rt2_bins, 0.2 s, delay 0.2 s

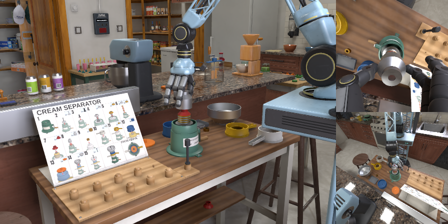R 608 100 240, 1 2 -100, -17 99 2, 67, tips 0 -47 176, 30 95 176, 0 43 178, -30 95 176. Base. Camera -263 1158 573, 65 -71 -28, -74 -67 -3

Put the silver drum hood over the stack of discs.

0 128 128 113 128 128 128 167 128 128 128 128 128 128 128 128 128 128 128 128 128 128 128
